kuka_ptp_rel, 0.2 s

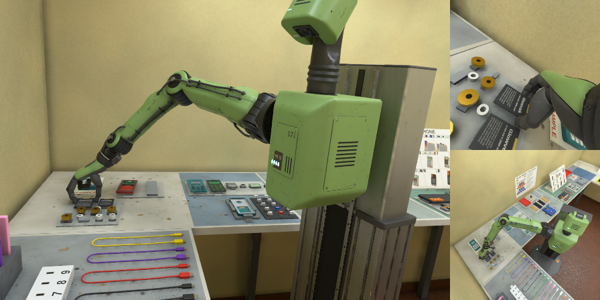R joints -55 111 74 7 122, 477 -593 19, 2 1 -100, 97 -24 2, 50, tips 15 14 124, 24 79 125, 6 79 125, -10 41 62. Torso joints 602. Base. Camera 568 565 478, -45 -86 -23, -89 45 7

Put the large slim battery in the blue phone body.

GRIP(35.4)
SET_ring({ring_x 0.0, ring_y 0.0, ring_z -1.5})
